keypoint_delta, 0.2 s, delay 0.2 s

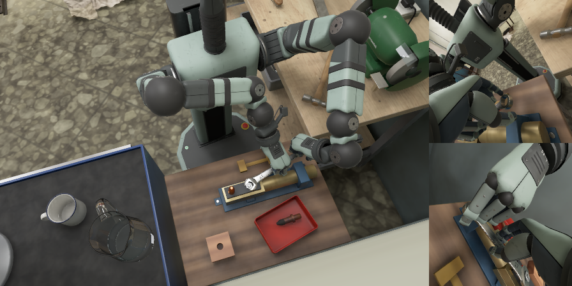R 140 855 304, 1 100 -4, 51 -4 -86, 7, tips 13 29 105, 20 49 106, 5 48 105, -8 34 54. L 209 838 342, 0 100 1, 71 0 -70, 27, tips 12 -12 104, 12 -66 105, 5 -37 63, -8 -34 56. Base. Camera 937, -6 91 41, 100 6 0

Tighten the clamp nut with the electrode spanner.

R500500500502499496498500504t500501500i500499500m500500500r500500501 L500500500490500510511500489t500491500i500509500m500500500r500500500 B500500500
